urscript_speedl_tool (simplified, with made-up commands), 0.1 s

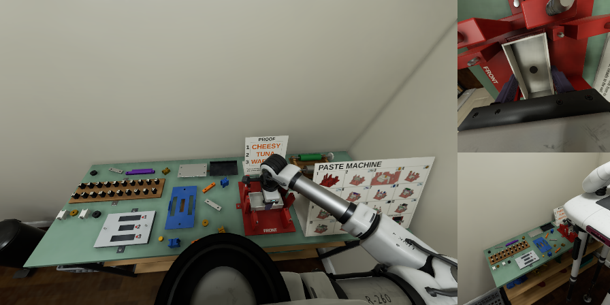R 153 597 293, 6 100 2, -7 -2 100, 65. Base. Camera 653, 0 73 68, 100 0 0

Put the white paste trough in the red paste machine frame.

speedl(in_tool([0.006, 0.001, 0.016, 0.00, 0.00, 0.00]), a=5)
rq_move(125)
set_base([0.000, 0.000, 0.00])
